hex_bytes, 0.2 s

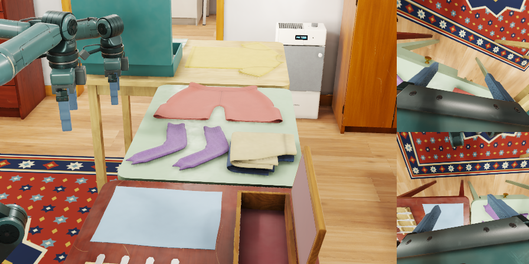R -298 485 1111, 0 100 0, -10 0 99, 110. L -256 586 1505, 0 100 0, -10 0 99, 110. Base. Camera 1414, 0 43 90, 100 0 0

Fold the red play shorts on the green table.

8007FF7218008008000007FC7FD71D800800800000800800800
